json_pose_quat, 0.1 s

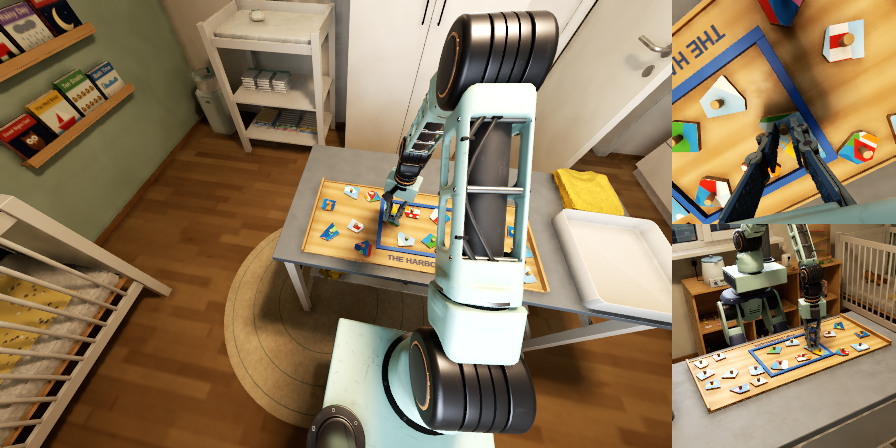R 518 52 37, 0 0 -100, 28 96 0, 18. Base. Camera -11 149 727, 54 11 -83, 20 -98 0
{"arm": {"position": [0.518, 0.052, 0.037], "rotation": [0.002, -0.144, -0.990, 0.000], "gripper": 0.018}, "base": [0.000, 0.000, 0.000]}

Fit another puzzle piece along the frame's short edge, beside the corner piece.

{"arm": {"position": [0.517, 0.052, 0.037], "gripper": 0.024}}
